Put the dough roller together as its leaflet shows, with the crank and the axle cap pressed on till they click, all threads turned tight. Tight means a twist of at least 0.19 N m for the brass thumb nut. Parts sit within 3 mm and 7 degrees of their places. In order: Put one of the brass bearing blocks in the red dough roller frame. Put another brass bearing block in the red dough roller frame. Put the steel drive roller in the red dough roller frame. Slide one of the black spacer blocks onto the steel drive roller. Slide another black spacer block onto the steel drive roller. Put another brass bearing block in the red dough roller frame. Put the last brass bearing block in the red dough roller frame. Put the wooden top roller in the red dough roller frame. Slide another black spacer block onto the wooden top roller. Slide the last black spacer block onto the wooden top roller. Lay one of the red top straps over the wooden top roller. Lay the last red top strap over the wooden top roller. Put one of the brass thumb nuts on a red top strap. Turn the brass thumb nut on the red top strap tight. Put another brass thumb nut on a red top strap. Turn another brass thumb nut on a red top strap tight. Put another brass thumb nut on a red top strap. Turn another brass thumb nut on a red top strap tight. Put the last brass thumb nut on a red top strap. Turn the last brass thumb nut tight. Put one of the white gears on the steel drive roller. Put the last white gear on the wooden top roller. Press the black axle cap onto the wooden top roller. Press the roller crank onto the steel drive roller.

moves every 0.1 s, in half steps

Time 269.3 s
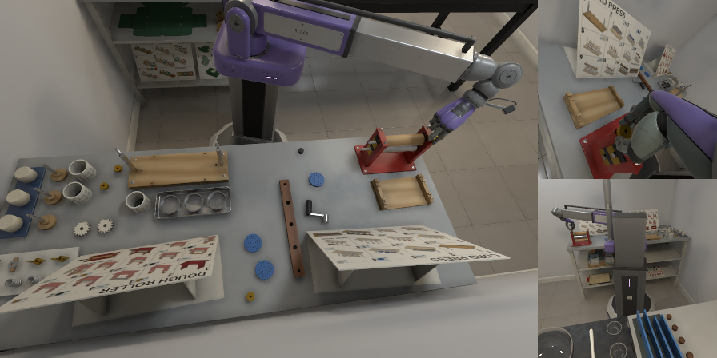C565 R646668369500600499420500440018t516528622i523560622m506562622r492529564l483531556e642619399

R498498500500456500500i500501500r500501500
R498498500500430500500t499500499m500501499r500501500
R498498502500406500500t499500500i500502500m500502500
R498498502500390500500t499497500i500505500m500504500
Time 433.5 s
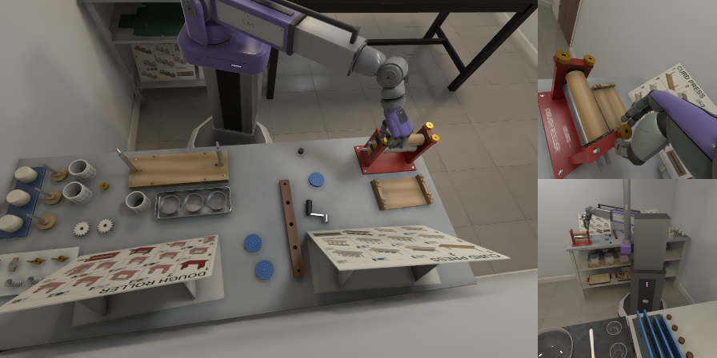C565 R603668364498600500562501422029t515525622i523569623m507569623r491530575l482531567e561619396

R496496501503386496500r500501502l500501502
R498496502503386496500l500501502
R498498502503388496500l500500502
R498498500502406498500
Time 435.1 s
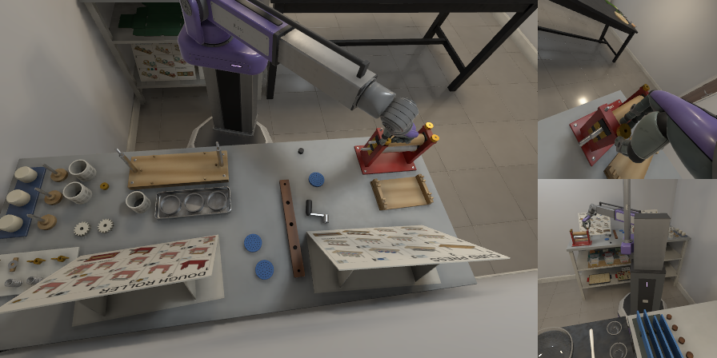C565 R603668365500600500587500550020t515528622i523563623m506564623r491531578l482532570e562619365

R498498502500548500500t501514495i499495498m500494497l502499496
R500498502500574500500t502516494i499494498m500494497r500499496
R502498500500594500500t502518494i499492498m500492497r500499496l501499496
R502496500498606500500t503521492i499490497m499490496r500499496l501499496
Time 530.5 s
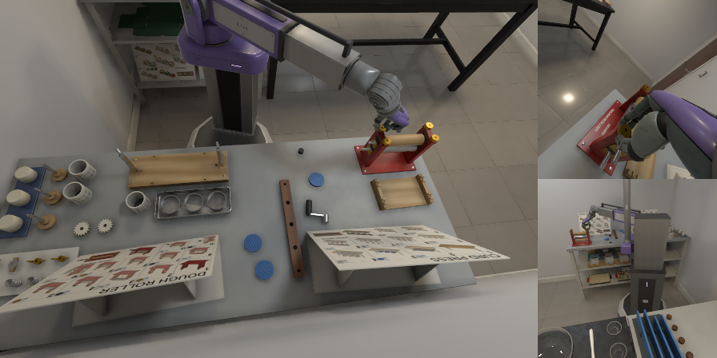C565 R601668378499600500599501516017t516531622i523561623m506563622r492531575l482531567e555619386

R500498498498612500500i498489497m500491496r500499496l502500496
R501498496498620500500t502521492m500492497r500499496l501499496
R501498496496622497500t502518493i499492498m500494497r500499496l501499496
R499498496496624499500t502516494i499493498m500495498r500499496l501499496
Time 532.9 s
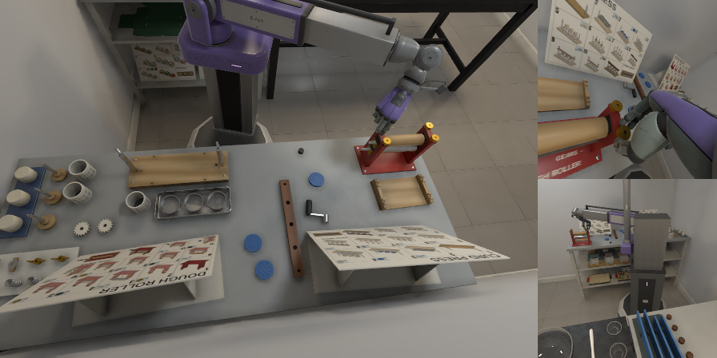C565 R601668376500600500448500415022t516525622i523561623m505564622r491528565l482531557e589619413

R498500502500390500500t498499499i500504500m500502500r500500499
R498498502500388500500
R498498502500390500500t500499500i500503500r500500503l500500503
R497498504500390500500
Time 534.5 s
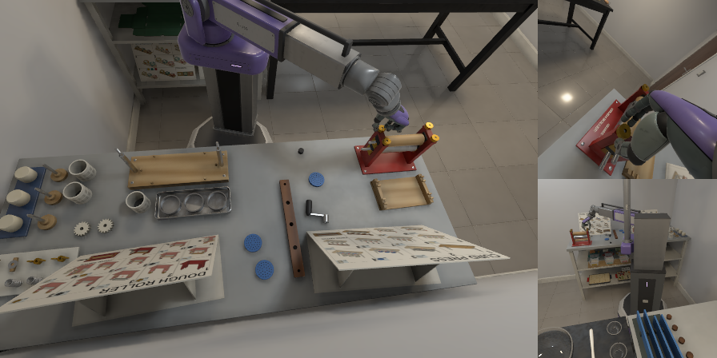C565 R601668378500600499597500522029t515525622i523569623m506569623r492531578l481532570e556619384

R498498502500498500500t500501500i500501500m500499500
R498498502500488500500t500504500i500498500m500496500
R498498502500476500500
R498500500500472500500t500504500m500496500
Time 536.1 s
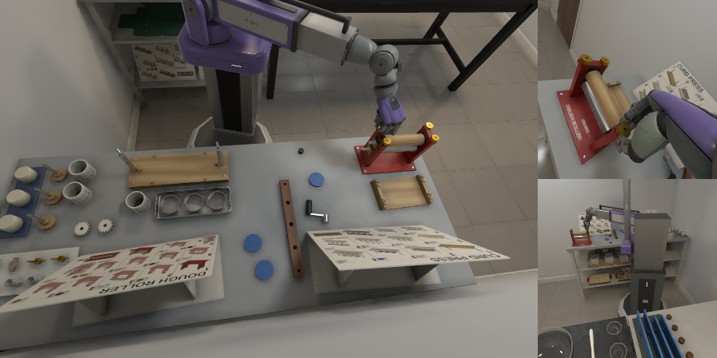C565 R601668377500600501553501415016t514531621i524563622m506561622r492530574l483531566e560619410

R498496498498596500500r500499496l501499496
R498496498498598502500r500499496l501499496
R498496498498596502500t505522491i498489497r500499496l501500496
R498498498498596502500t505520493i499491498m499492497r500499496
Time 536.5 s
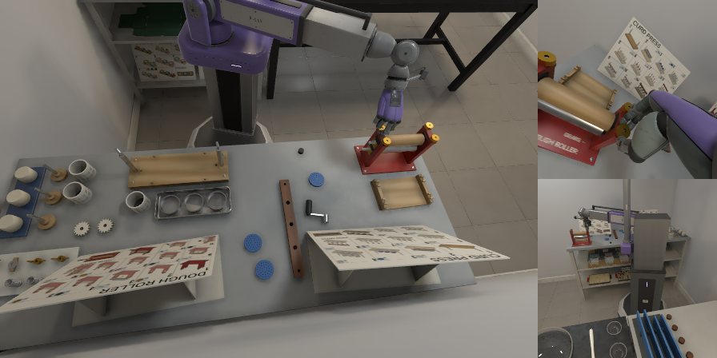C565 R601668377500600500488500401016t513530621i523562623m507561622r492529569l484530560e575619415

R496498497498596502500t505518494i499492498m499494498r500499496l500500498
R496496497500598502500t505516494i499493498r500499496l500500498
R496496497500594500500t505514495i499495498m500496498r500500496
R496498497500578502500t507512496i499496499m500497499l500501499
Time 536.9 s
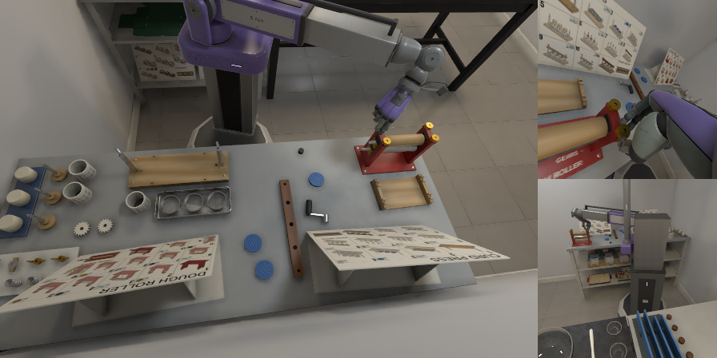C565 R601668377501600499429500430017t511530621i524561622m506561622r492528566l483530557e592619411

R496498497500560502500i499497499
R497496495500536502500t510516495i499495499m500494498r500501498
Rt511517494i498494498r500501498
hold
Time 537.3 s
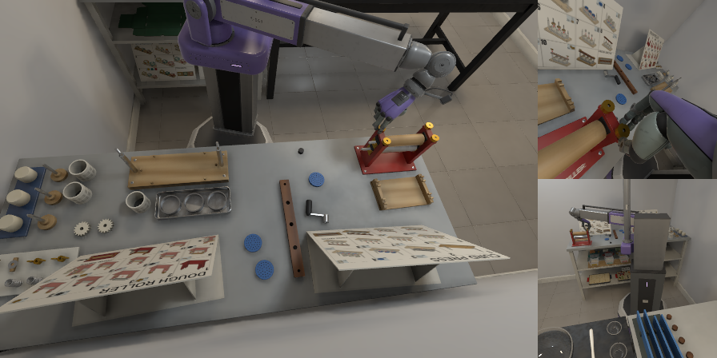C565 R600668377500600499416499446016t510530621i523562622m506560622r492529564l483531557e599619406

Rt512517495
hold
R499496494500498500500t507509498i500497500m500497499
R501496494500492500500t500500499i501500500m500501500r500500501
R501498492500478500500t500499500i500501500r500500501
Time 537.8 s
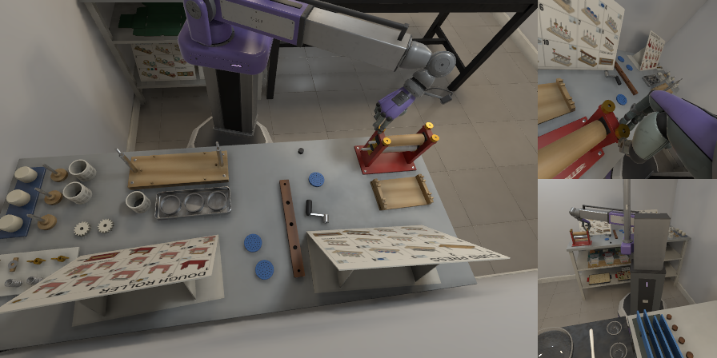C565 R601668377500600499417499444018t509529621i524562622m506561622r492529565l483531557e598619407

R501498494500458500500r500500499
R500498498500434498500t502500500i500502500m500501500r500500499
R500498500500412498500i500502500
R500498500500396500500t502498499i500503500m500504500
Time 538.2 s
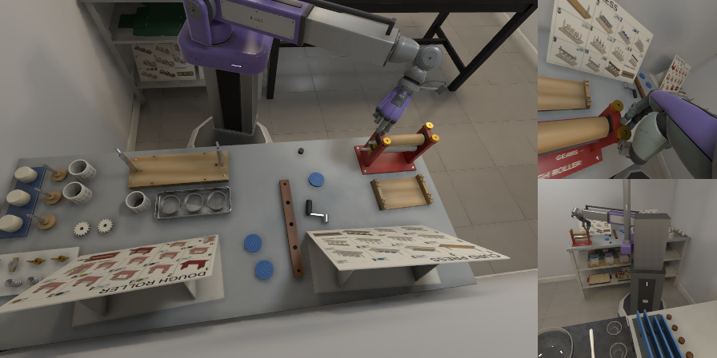C565 R601668376500600500449500414022t510527622i524564622m506563623r492529565l483531557e589619412

R500498502500390500500i500502500
R500498502500390500500i499500500
R497498504500388498500i500499500
R497498504500390498500m500501500r500500502l500500502
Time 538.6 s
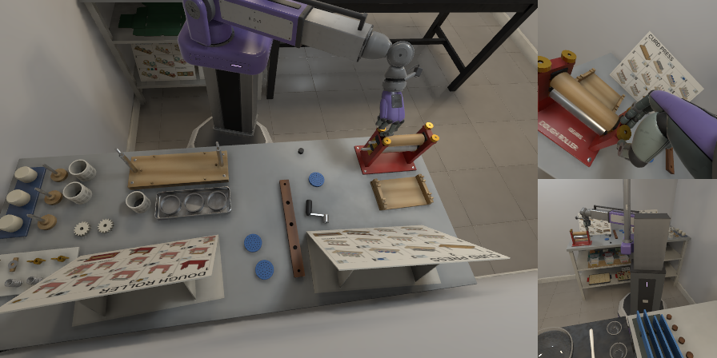C565 R602668377498600500526501403026t511525621i523565622m506566622r492529565l483531557e569619414

R497498504501390496500t502500501i501502500m500503500r499500503l499501505
R498496502501400496500t503500501i500504500r499502509l500500505
R496496499501420496500t503501501i500504501l500501509
R498496500500446498500r500501506l500501505
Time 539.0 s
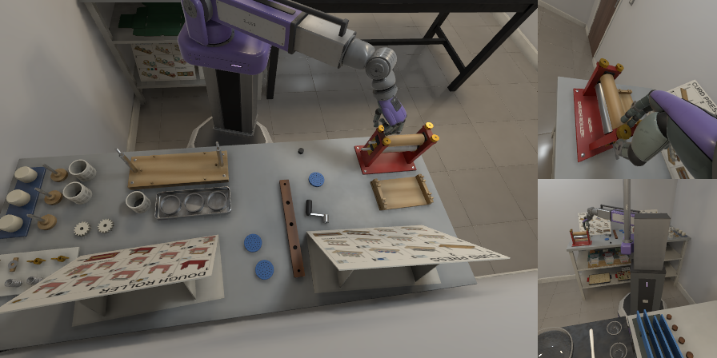C565 R602668377499600499582500442029t513525622i523568622m506569623r492530573l482531563e556619405

R498498500500474498500t501501500r500501504l500501504
R498498502t501500500l500501502
Rr500501502l500500504
Rl500500504
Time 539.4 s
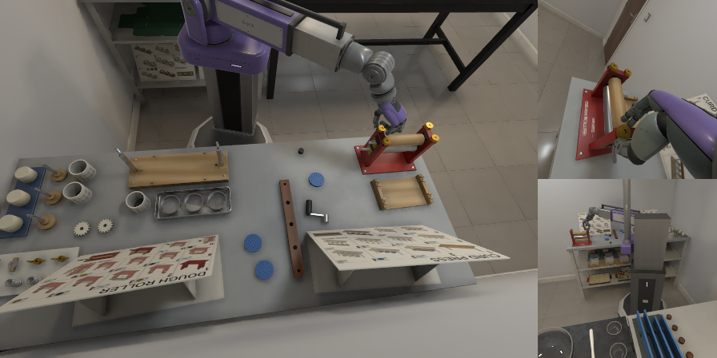C565 R602668377500600499588500452029t515526622i524569623m506569623r492531577l482532569e555619402

Rt500501500i500497500m500499500
Rt500504500i500494499m500496500
Ri500493499
Rt500501500m500496500
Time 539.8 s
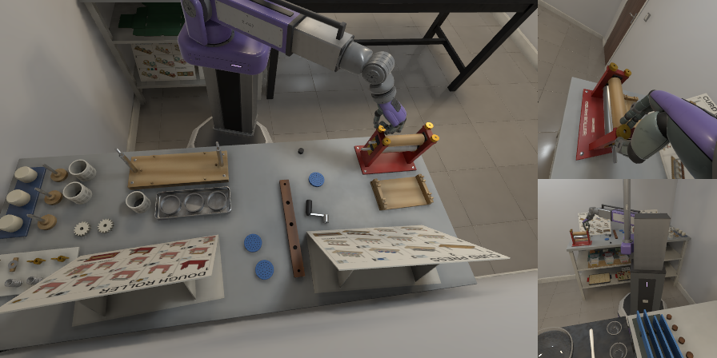C565 R602668377500600499588500452022t515527622i524563622m506565623r492532578l482532570e555619402

Rt500499500i500498500m500496500
Ri500503500m500496500
Rm500496500
Rt501506499i500499500m500498499
Rt502514496i499494499m499495497r500499496l501500497
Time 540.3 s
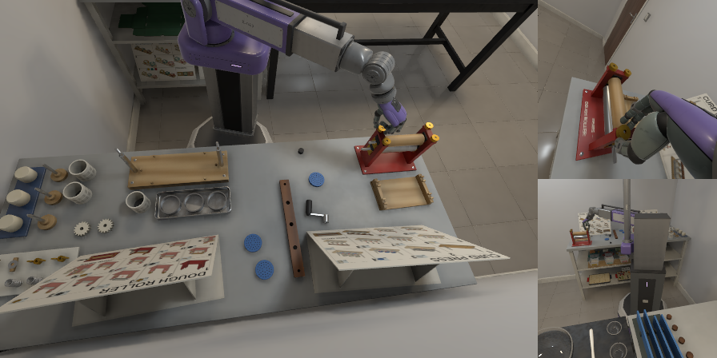C565 R602668377500600499588500452022t515527622i524565623m507562623r492532578l482532570e555619402

Rt502514496i499493499m499494497l502499496
Rt501513496r500499496
Rt502516495i499493498m500493497r500499496l502499496
Rt502519494i499492498m500491497r500499496l501499496
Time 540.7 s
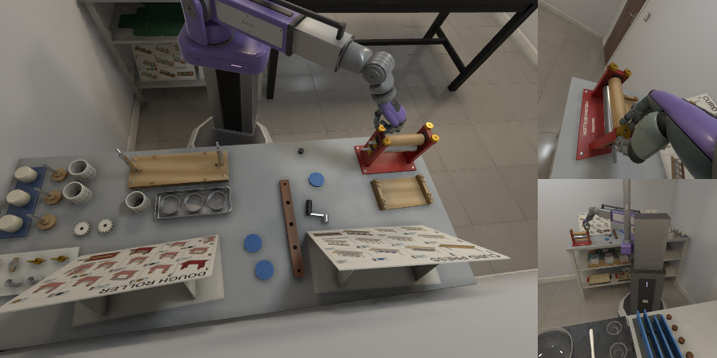C565 R602668377500600499588500452018t515529622i523562622m506562622r492530573l483531565e554619402

Rt502520493i499492498m500491496r500499496l501499496
Rr500499496l501499496
Rr500499496
R500498500500516500500r500499496l500500498
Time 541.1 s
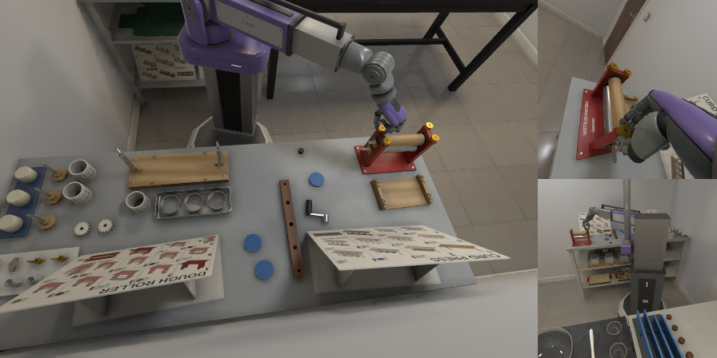C565 R602668377500600499587500451017t514529622i524561622m506561622r492529569l484529560e555619402

R500498500500544500500t503523491i498490497m500490496r500499496
R498498500500564500500t504525489i498489497m499489495r500499496l500501499
R498498498500572500500t506528487i498488496m499487494l501501499
R498498498498574500500t508527488m499486494r499500497l501501499
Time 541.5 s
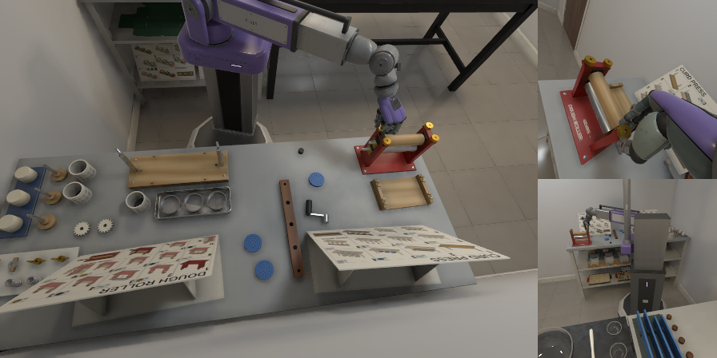C565 R602668377500600500558500419016t509530621i524560622m506562622r492528566l483530558e559619409

R499498496498574500500t510527488
R497498495498560500500t512527488
R496498497498532500500
Rt515528488i498491497m499485493r500501498
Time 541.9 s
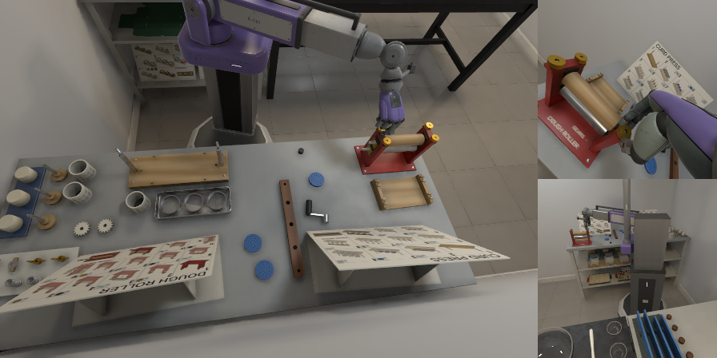C565 R602668377501600499528499404015t507530621i524559622m506562623r492528565l483531557e567619414

hold
Rt517528488
hold
R496498497500512500500
R496498497502522500500
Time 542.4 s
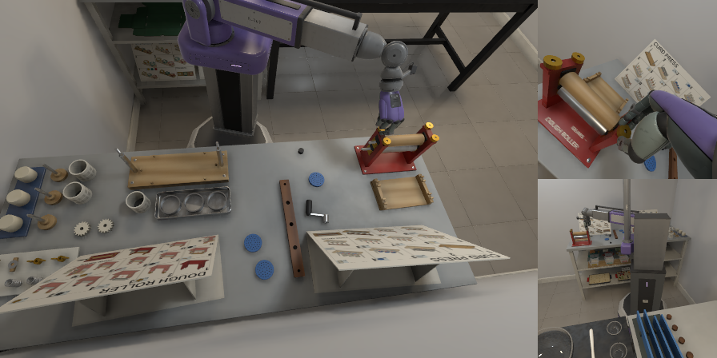C565 R602668377500600499524499403015t515530621i524559622m505562623r492529564l483531557e568619415

R499498496500528500500i497489497
R497498495500526500500
R496498497500518500500
hold
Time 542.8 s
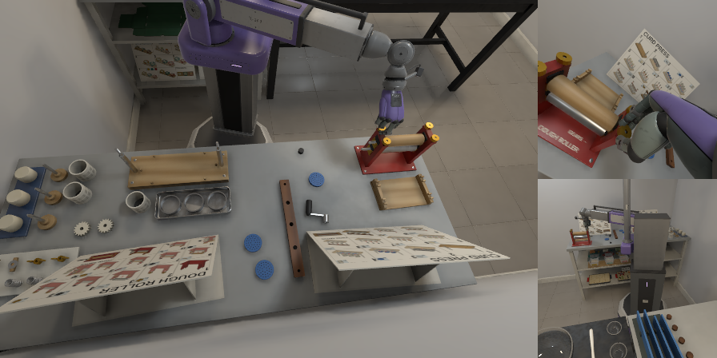C565 R602668377500600499510499400015t515530621i523558622m505563623r492529564l483531557e572619415

hold
R494498497500522500500
R495498495500544500500
R495498495500554500500
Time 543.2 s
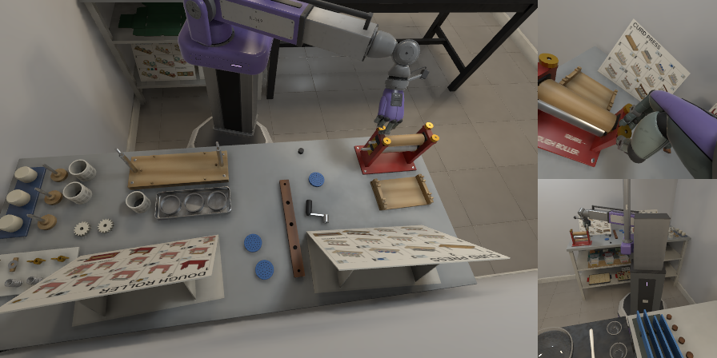C565 R602668377501600499491500400015t514530621i523558622m505563623r492529564l483531557e576619416

R494498497500552502500
R492498497500534502500
hold
R492498497500506500500
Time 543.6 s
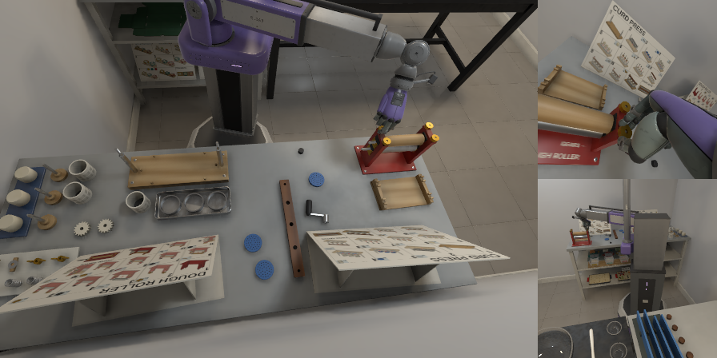C565 R602668377500600499473499404015t512531621i524558622m505563623r492529564l483531557e582619415

hold
hold
Rt507515495i499495498m500491496r500500499l500501500
R494500497t501500500i500501500m500499500r500501500l500501500
Rt500499500m500501500r499500500l500499500
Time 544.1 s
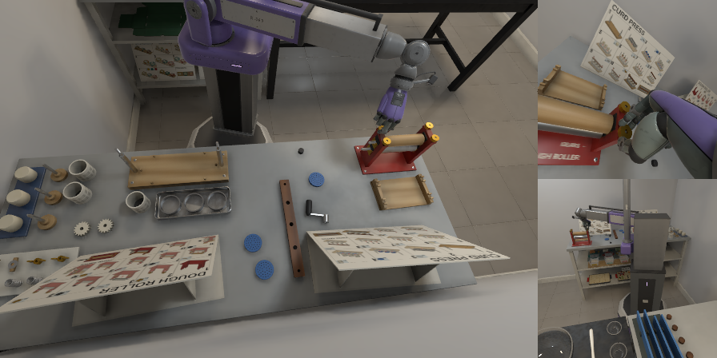C565 R602668377500600499472499404016t511530621i524558622m505563623r492529564l483531557e582619415

R492498497r500499500l500499500
Rt501500500i500501500m500501500r500499500
R496496499i500501500m500502500
Rt501497499i500504500m500505500l501500501
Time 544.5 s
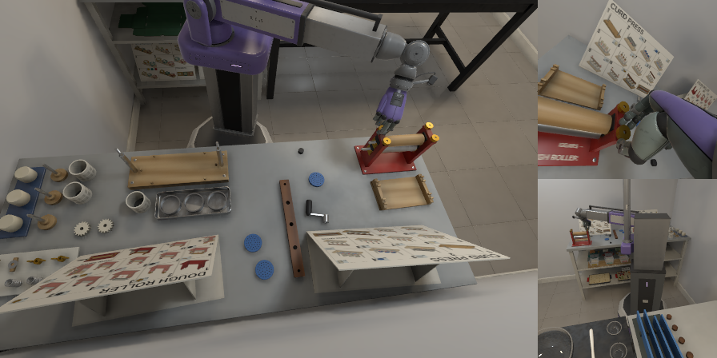C565 R601668377500600499471499404022t511526622i524561622m505565623r492528565l483530556e582619415

R498494500t503494499i500511500m500508500r500500503l500501505
R498488500m501506500r499502507l500500507
R498480500t502498501i499506501r499502507l500501509
R498472500t501501501r500501504l500500504
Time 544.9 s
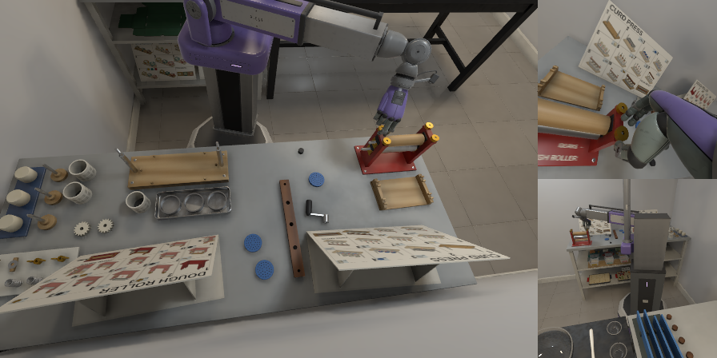C565 R601666377500600499471499404036t514521621i524572623m506572623r492530571l482531563e582617415

R498470500r500501503l500501502
R498478500r500501503l500501502
hold
Rr500501503l500501505
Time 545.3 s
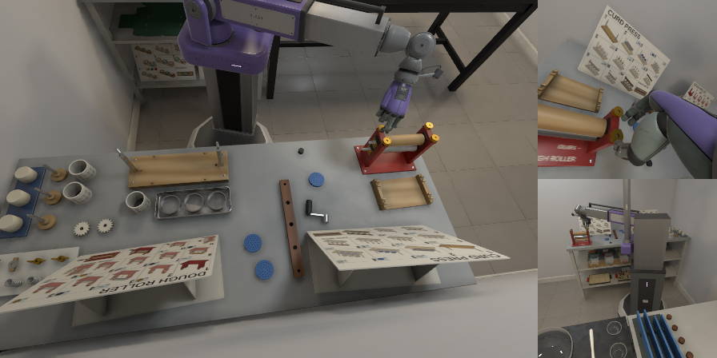C565 R601662376500600499471499404034t515523622i523572623m506572623r492531575l482532566e582614415

hold
Rl500501502
R496490497t500498500i500503500m500503500l500500502
R491472491500502500500t500494500i500507500m500506500
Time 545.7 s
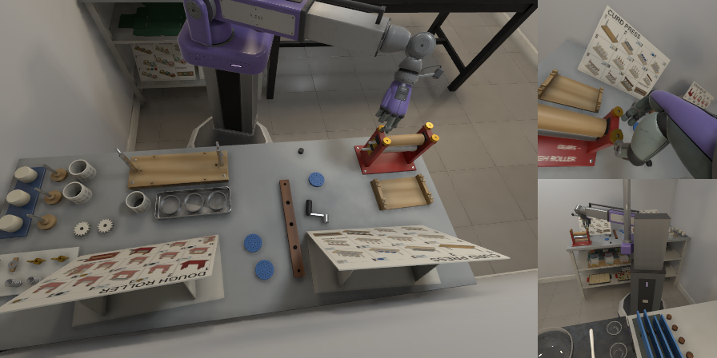C565 R601661376500600499471499404035t515522622i523572623m506573623r492532578l482532570e582613415

R481458475500504500500t500491500i500509500m500509500l500500501
R466456455500508500500t500491500i500509500m500509500
R448470434500514500500
R431484416500518500500
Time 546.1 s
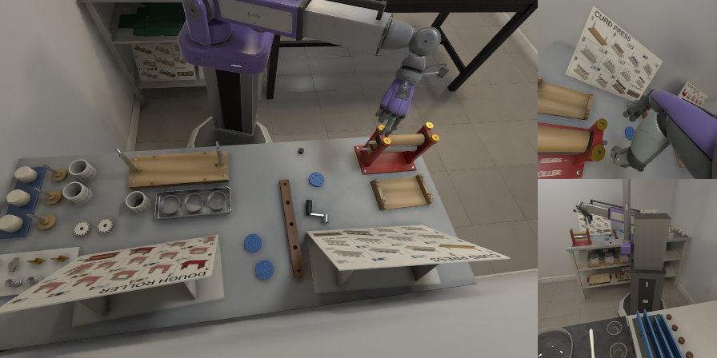C565 R595654368500600499466499406056t514513622i523583623m506583623r492532578l482532570e578607407

R418496404500520500500
R408508403500520500500
R402516404500522500500
R398518407498522500500
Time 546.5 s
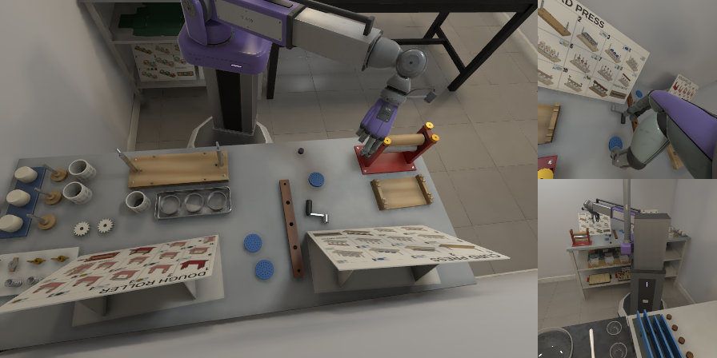C565 R576655348500600500452500412057t515512622i523584623m506584623r492532578l482532570e566608389

R397518413498522502500
R392520417500522502500
R388520420500522500500
R385518426498522500500
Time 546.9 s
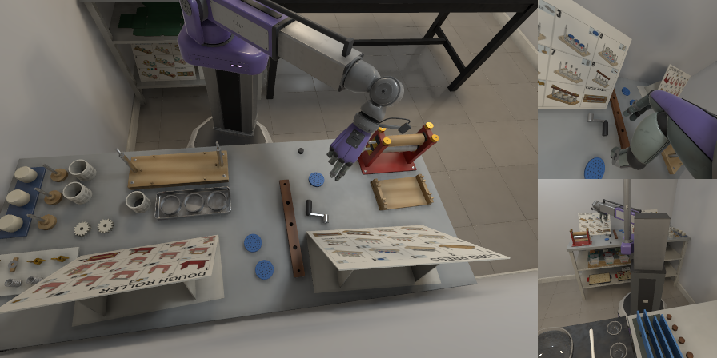C565 R554659330500600500439500421057t515512622i523584623m506584623r492532578l482532570e550612373

R382518429498522502500
R382518435498522502500
R377518439500524502500
R372518444500524500500
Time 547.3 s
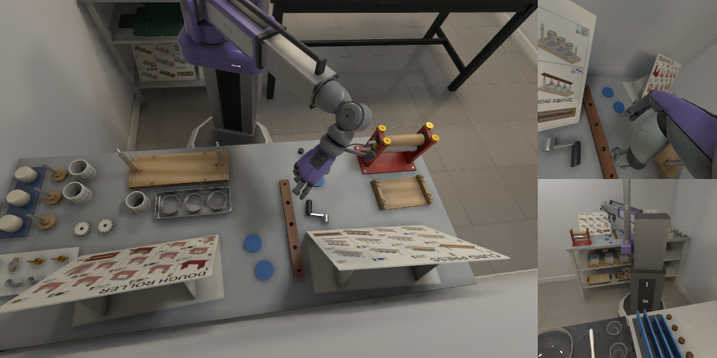C565 R533663318500600500428500430057t515512622i523584623m506584623r492532578l482532570e532615359

R372518448498522500500
R371518452498522502500
R371518454500522502500
R373518454500522502500
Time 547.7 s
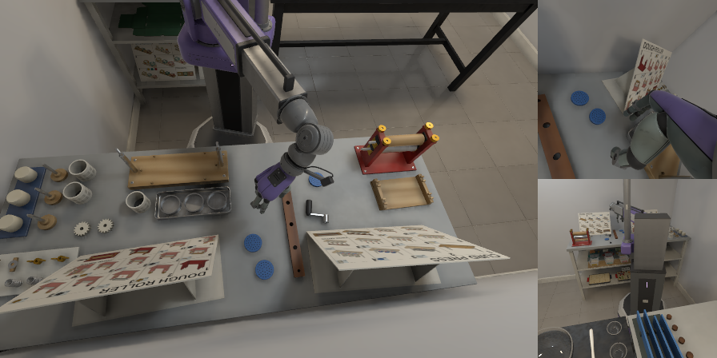C565 R503668306500600500417500444057t515512622i523584623m506584623r492532578l482532570e512619348

R369518454500522502500
R369518456498524500500
R370516460498524500500
R372516460500522502500
